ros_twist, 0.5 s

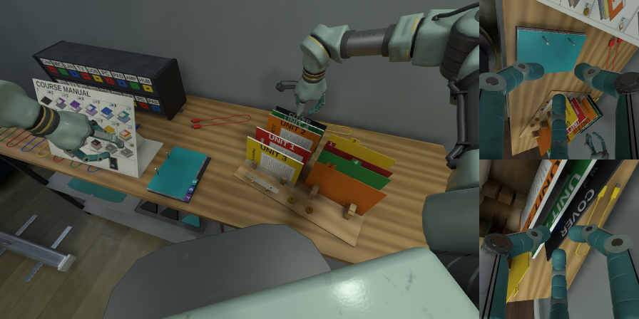R 591 -364 209, 15 -17 -97, 65 -72 23, 24, tips 0 -20 147, 18 10 147, -17 10 146. L 545 254 235, 31 -34 -89, 94 25 23, 40, tips 0 28 147, 24 -14 146, -24 -14 146. Base. Head -13 52. Camera 100 -17 653, 60 -14 -79, -23 -97 0

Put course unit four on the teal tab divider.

right_twist: {linear: {x: 0.008, y: -0.011, z: -0.036}, angular: {x: 0.22, y: 0.21, z: -0.02}}
right_gripper: {position: 0.024}
right_thumb: {thumb_x: 0.000, thumb_y: 0.000, thumb_z: 0.000}
right_index: {index_x: 0.000, index_y: 0.000, index_z: 0.000}
right_middle: {middle_x: 0.000, middle_y: 0.000, middle_z: 0.000}
left_twist: {linear: {x: 0.000, y: 0.000, z: 0.000}, angular: {x: 0.00, y: 0.00, z: 0.00}}
left_gripper: {position: 0.040}
left_thumb: {thumb_x: 0.000, thumb_y: 0.000, thumb_z: 0.000}
left_index: {index_x: 0.000, index_y: 0.000, index_z: 0.000}
left_middle: {middle_x: 0.000, middle_y: 0.000, middle_z: 0.000}
cmd_vel: {linear: {x: 0.000, y: 0.000}, angular: {z: 0.000}}
head: {pan: 0.00, tilt: 0.00}
